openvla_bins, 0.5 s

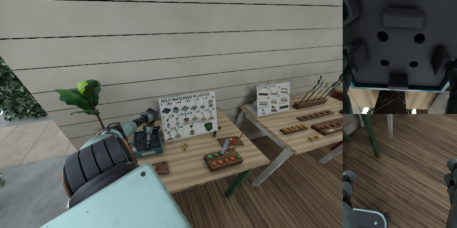R 351 591 308, 58 16 80, 72 35 -60, 126, tips 0 -75 146, 12 74 147, -12 74 147. L -187 187 938, -25 78 57, 23 62 -75, 122, tips 0 70 146, 12 -69 147, -12 -69 147. Base. Head 53 39. Camera 1608, 0 -78 -63

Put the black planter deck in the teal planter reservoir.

128 128 128 128 128 128 255 128 128 128 128 128 128 128 128 128 128 129 129 128 128 128 255 128 151 124 128 110 125 128 109 125 128 128 128 128 128
